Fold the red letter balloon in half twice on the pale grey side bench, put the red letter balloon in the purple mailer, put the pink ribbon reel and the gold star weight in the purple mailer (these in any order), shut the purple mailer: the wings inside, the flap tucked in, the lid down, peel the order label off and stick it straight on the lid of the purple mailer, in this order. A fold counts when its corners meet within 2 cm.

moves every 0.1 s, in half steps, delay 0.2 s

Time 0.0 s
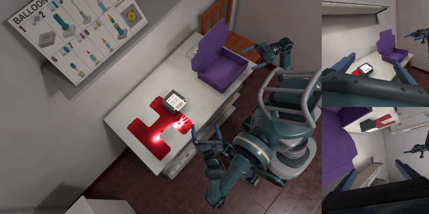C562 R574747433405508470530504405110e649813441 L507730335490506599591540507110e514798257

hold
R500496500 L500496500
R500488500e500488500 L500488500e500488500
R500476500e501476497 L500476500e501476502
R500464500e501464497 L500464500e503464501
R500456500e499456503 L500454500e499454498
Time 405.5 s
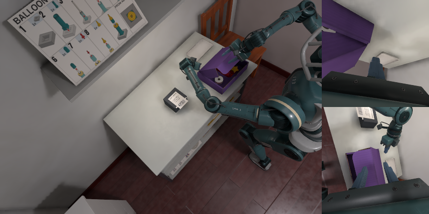C562 R546747440443580517440444558046e641709471 L504788467530579554412500548000e522753371

R497524499 L504538495
R496540501 L506558494
R497548502 L507564493
R497548502 L510552490
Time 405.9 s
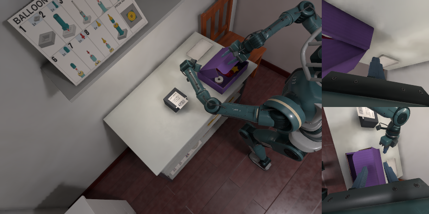C562 R546751440442580517440444558046e640711472 L504795466529579554412500548000e522756370

R497544502500500500496 L513530487
R498542501 L509512492
R500542500500500500495
R501542497e497512502
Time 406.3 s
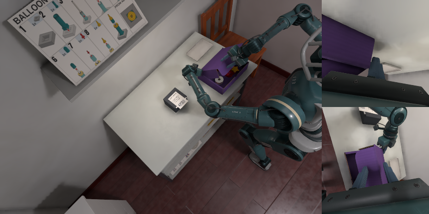C562 R546760440442580517440444557042e639715473 L506802464529579555412500548000e522760367

R503540498
R507542496
R510546493500500500497
R509548492
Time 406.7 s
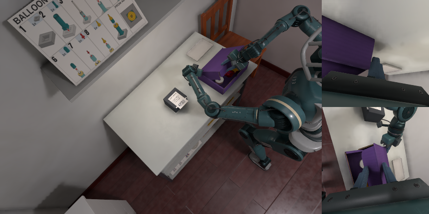C562 R547768439442580517440444557040e639718473 L507802464529579554412500548000e522760367

R509548492
R509548492
R509546492500500500497
R508542494
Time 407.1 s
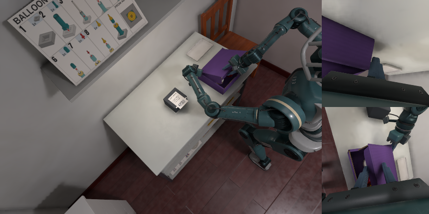C562 R549778436442579517440444557038e638723474 L506803464529579554412500548000e523760367

R507534496501500502500
R505530497504500502500e497506499
R503526498504502502510
R505520497 L499496503
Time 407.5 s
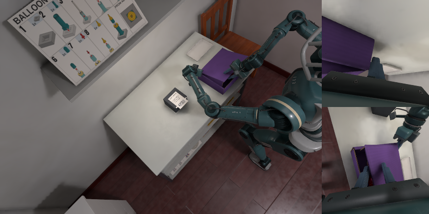C562 R551785435440578518441442556036e637726475 L507803464529579554412500548000e522761367

R507516496500500500521 L496492505
R507512496 L493488507500500500500
R507512493500500500508 L493488507
R507520493 L494482506
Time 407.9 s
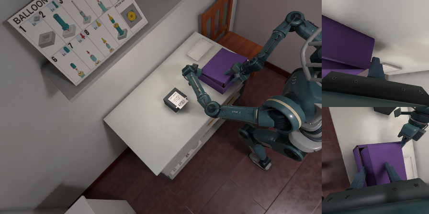C562 R552788434440578519442441556057e637727474 L506801465530579554412500548000e523760368

R506528494 L496472505e496480505
R504538495 L497464502
R502540496 L497458499
R502544496 L500454500
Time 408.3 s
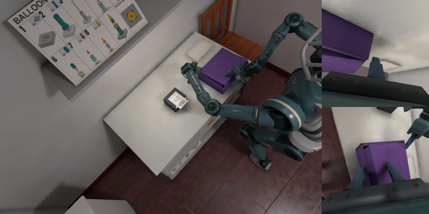C562 R553793432440578520442441556062e636730474 L505796466529579554412500548000e522756369

R502540496 L500456500
R503524498 L500472500
R503508498 L502482499
R503482498 L504470495
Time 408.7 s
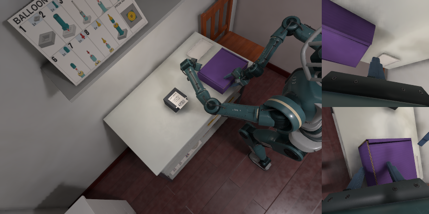C562 R553799432439576520443440556063e635734474 L505787466529579554412500548000e521753369

R503454498 L509448492
R500438500e507458500 L510444490
R500448500e506462498 L507454493
R500470500 L504474495
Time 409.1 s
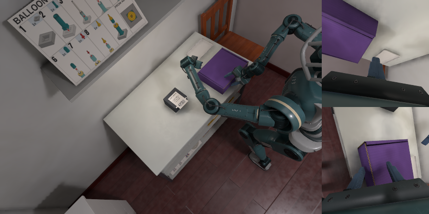C562 R554791432440578520442441556062e636729474 L507778464529579554412500548000e520750367

hold
hold
R498500501
B500499501
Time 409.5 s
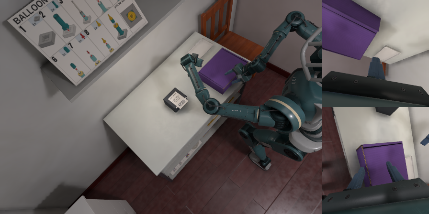C562 R554788432440578519442441556062e637727474 L507775464530579554412500548000e520749367

B497496511
B492490528
B487484544
B485481550
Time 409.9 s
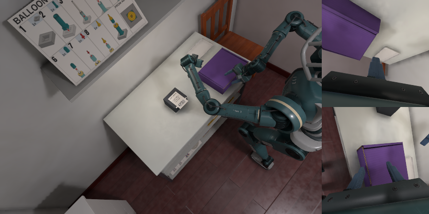C562 R554788429440578517440441554062e635727474 L506776459528579555411500545000e522749363

B486482546
B491489530
hold
hold
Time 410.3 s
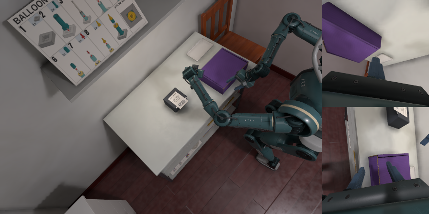C562 R556787416438578510433441546062e631727472 L505775440520579558406500533000e533749347

hold
hold
hold
hold
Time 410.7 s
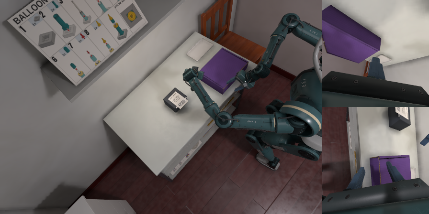C562 R556788416438578509433441546062e631727472 L504775440520579558406500533000e533749347

R501494519498502497497 L498496489501500512510
R504488541493506493494 L493492476502500525500
R505480564488510489500 L489488459505498540500
R507478578484512487495 L484488448506498552507
R509478588481512486500 L480492439508498558500
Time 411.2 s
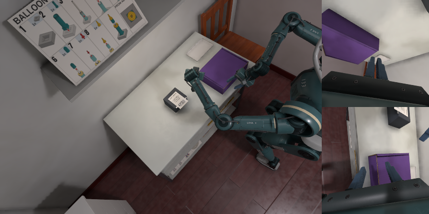C562 R556786422441580508433445550056e635726476 L503774437510580559406488533010e532749338

R510480590480510485496 L480500434506498559507
R511482594477510487500 L475508428506498559500
R511484591473510489495 L473516424506498556507
R512488593472510490500e555516531 L469526419507498553500
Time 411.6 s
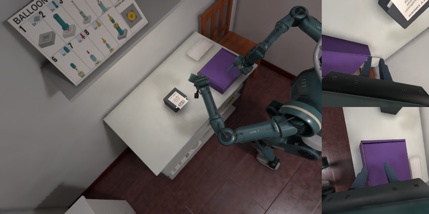C562 R558781441450587501432460562047e647727485 L499773424475575562419449530024e534749317

R514492592468508492496e546520525 L468536418506498552504
R514492589466508496500 L468542418505498547500
R514496589466508499500 L468548420505498543500
R514500585467506505500 L470550426504498538500
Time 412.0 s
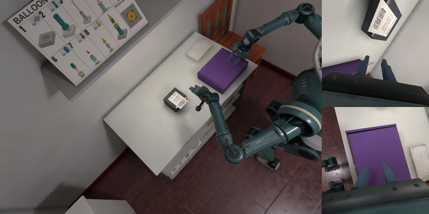C562 R560779460456588485435480573038e658732491 L493779406448557564445421526035e542749297

R515502579470506509500 L470552431504498534500
R514502568474506508500 L475544442502500528500
R510500554480506509497 L481536455502500521500
R504502531487504506500 L489520473501500512500
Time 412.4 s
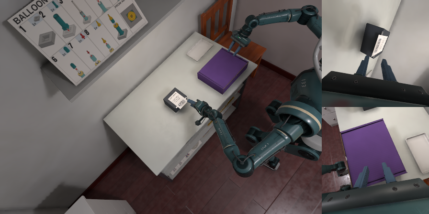C562 R563779478452581467439496579038e665740494 L487789391434540564468408524035e548748287

L496508491
R500500500
hold
hold
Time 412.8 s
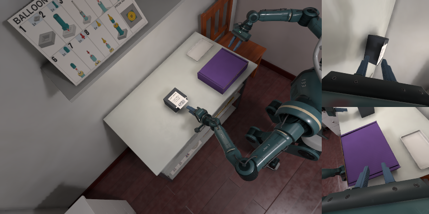C562 R564779483448577462441500581035e667742494 L485793386432534565475406524035e549748286

hold
L488500515501500502497
L476500528
L471500536
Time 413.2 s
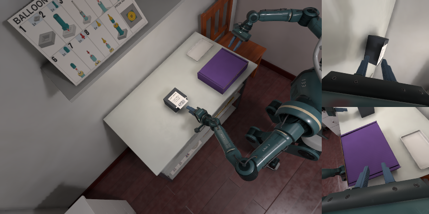C562 R564779483448577462441500581035e667742494 L484793387432534565475406523032e549748287

L473500535500500500496
L474500532
L474500530
L483500521
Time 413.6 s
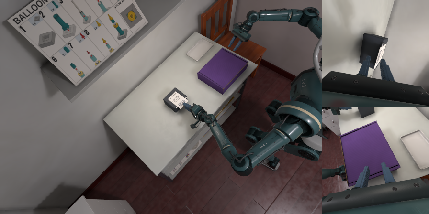C562 R564779483448577462441500581035e667742494 L478793394432534565475406523028e545754293

hold
L500500500
L501500497500500500490
hold
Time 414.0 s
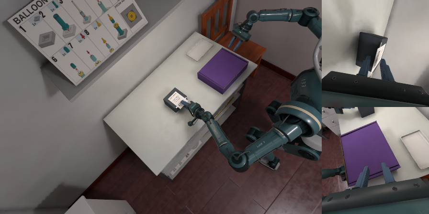C562 R564779483448577462441500581035e667742494 L476793397432534565475406523028e544755296

L500500500
hold
L500500500500500500491
L498498501
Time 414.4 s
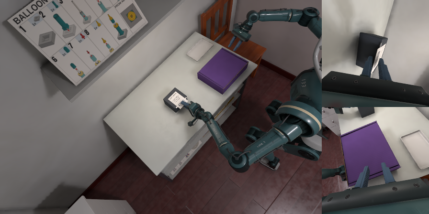C562 R564779483448577462441500581035e667742494 L476793397432534565475406523018e544755296

L498498501500500500490
hold
L500508500
L502514499
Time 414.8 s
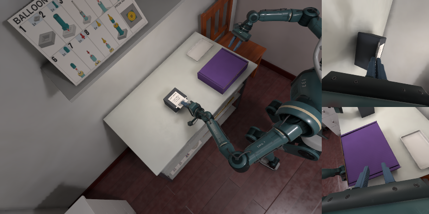C562 R564779483448577462441500581035e667742494 L475791397431532565477405523000e544755295

hold
hold
L499496503
L496478505
L491458508499500498500
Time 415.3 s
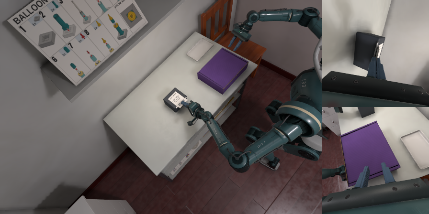C562 R564779483448577462441500581035e667742494 L475791397431532565477405523000e544754295

L489450512
L491448516
L501446519
L526450535
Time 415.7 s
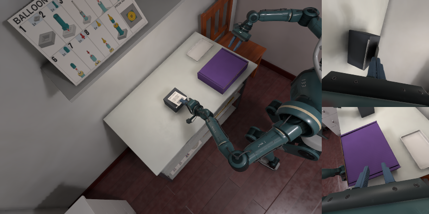C562 R564779483448577462441500581035e667742494 L474783399432534565476406523000e543751297

L552460552
L570466564
L573466564
L575466565
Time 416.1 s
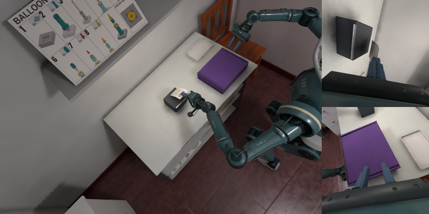C562 R564779483448577462441500581035e667742494 L481773407432534565475406523000e540751301

L578466565
L577466564
L580464562
L584466557e484502573
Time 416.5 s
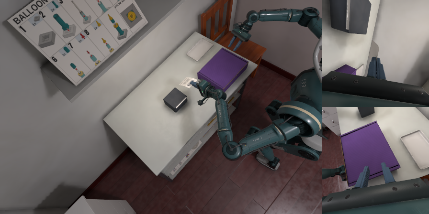C562 R564779483448577462441500581035e667742494 L497766422432534565475406523000e536754313

L586472553
L586490548
L590510548
L587528550
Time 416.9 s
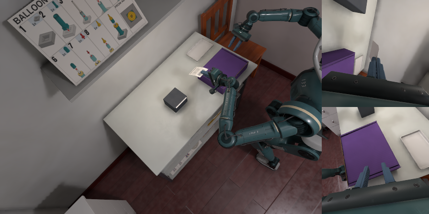C562 R564779483448577462441500581035e667742494 L515760434432534565475406523000e533756329

L582536553
L578540558e520528590
L578540561e527524593
L577538564
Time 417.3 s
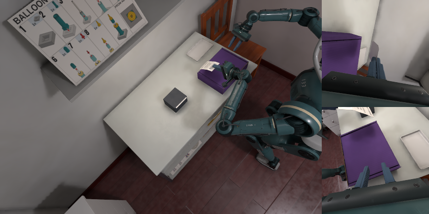C562 R564779483448577462441500581035e667742494 L533765445432534565475406523000e536762347

L573536562
L561530551
L544522536
L522510519500500500500
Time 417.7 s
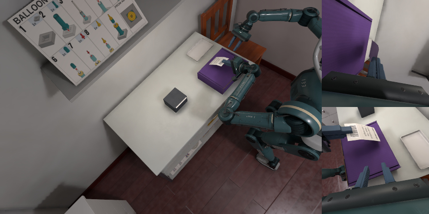C562 R564779483448577462441500581035e667742494 L548773458432534565475406523000e543768364

L509504506
hold
hold
L503512493
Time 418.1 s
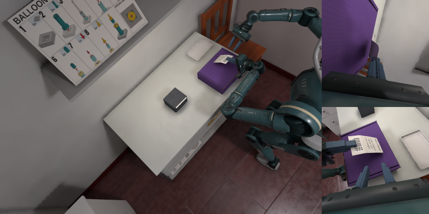C562 R564779483448577462441500581035e667742494 L552776462432534565475406523000e545769368

L507526488
L509534484
R499500498 L510534486
R492502491 L510530486e502510492
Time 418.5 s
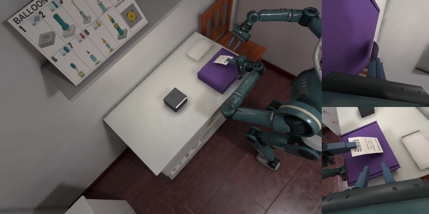C562 R564779483448577462441500581035e667742494 L553779460432534565475406523000e545771366

R479506480 L511530488
R459514460500498500500e463500489 L509526489
R442520443e444500482 L509524492
R434528434e438504477 L507522493
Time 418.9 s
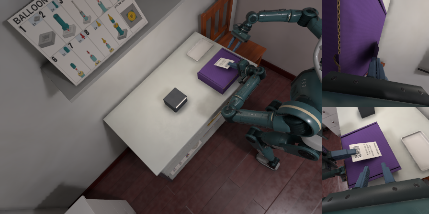C562 R561780480448577462441500580035e663742493 L556786458432534565475406523000e546774364

R439534438 L507522496
R453538452 L503512498
R471538471 L502504499
R487530487
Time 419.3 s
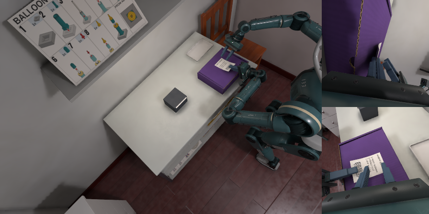C562 R548786467449577461440500580035e651744488 L557790456432534565475406523000e547776363

R498526497
R500520500
R500520500 L500500500500500500510
R500520500 L500496500500500500508
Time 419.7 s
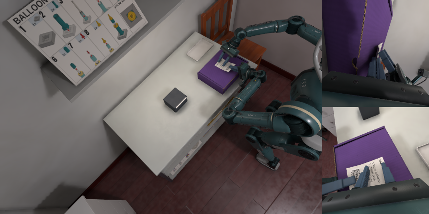C562 R546792464448576461440500580035e649747487 L557791456432534565475406523000e547776363

L502494499500500500509
L503496498
L502496499
L510498490
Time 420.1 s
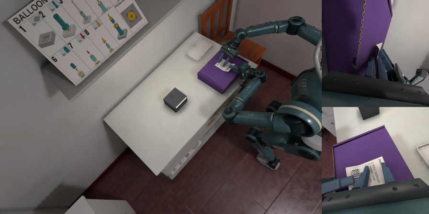C562 R546793464447576462440499580035e649748487 L558790456432534565475406523013e547776363

R500516500 L519498478
R502510499 L520496462
R502504496 L514488449
R509496492 L499472428
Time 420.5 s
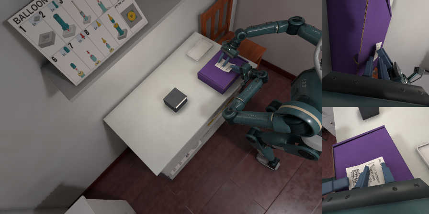C562 R546793464447576462440499580035e649748487 L561789453432534565475406523013e547777362

R516490484 L484460412e466478436
R519492482 L472456413e463470428
R518502483 L469462429e471472433
R512516489 L478478460e482482456
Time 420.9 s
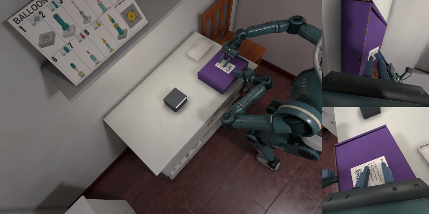C562 R548791462448577462440500580035e652746488 L560783437432534565475406523013e541773350

R505518497
R505502497 L497500499
R510492490
R516494484e512486507
